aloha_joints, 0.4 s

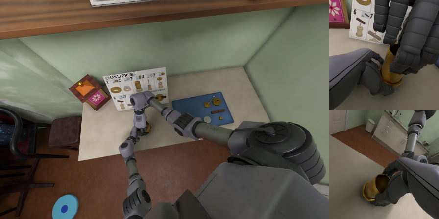R joints 29 -4 48 -158 104 44, 442 -73 93, 0 0 -100, -76 65 0, 55, tips 15 12 125, 24 82 125, 5 81 125, -11 40 65, -27 38 59. L joints 12 -9 37 -113 38 132, 445 -58 11, -22 -68 -70, -97 23 8, 43, tips 15 -8 125, 24 -85 126, 5 -45 63, -12 -43 55, -28 -40 51. Torso joints 626. Base. Camera 201 -38 913, 26 -25 -93, -68 -73 0
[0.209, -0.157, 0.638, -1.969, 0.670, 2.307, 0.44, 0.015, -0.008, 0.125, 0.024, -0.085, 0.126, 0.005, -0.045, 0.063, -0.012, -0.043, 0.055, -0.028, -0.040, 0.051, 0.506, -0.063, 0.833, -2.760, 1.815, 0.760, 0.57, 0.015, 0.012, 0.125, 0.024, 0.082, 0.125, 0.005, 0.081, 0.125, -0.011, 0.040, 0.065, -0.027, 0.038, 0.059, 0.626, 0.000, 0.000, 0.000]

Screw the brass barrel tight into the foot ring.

[0.209, -0.156, 0.638, -1.970, 0.672, 2.308, 0.29, 0.020, -0.045, 0.117, 0.021, -0.048, 0.117, 0.005, -0.044, 0.063, -0.012, -0.043, 0.055, -0.027, -0.040, 0.051, 0.272, 0.004, 1.157, -2.500, 1.534, 1.384, 0.40, 0.016, 0.023, 0.123, 0.023, 0.075, 0.125, 0.005, 0.074, 0.124, -0.011, 0.040, 0.061, -0.027, 0.038, 0.055, 0.626, 0.000, 0.000, 0.000]
